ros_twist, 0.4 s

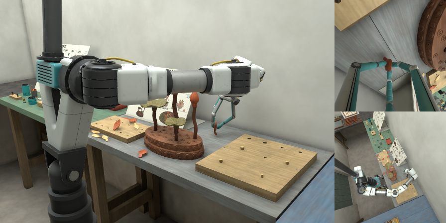R 685 -62 52, -13 35 -93, -53 77 36, 6, tips 0 -20 198, 3 -1 199, -4 -1 199. Base. Camera -327 -885 543, 63 71 -31, 74 -67 -4

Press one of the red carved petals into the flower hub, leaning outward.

twist: {linear: {x: 0.000, y: 0.001, z: -0.009}, angular: {x: 0.00, y: 0.01, z: -0.03}}
gripper: {position: 0.018}
thumb: {thumb_x: 0.000, thumb_y: 0.000, thumb_z: 0.000}
index: {index_x: 0.000, index_y: 0.000, index_z: 0.000}
middle: {middle_x: 0.000, middle_y: 0.000, middle_z: 0.000}
cmd_vel: {linear: {x: 0.000, y: 0.000}, angular: {z: 0.000}}
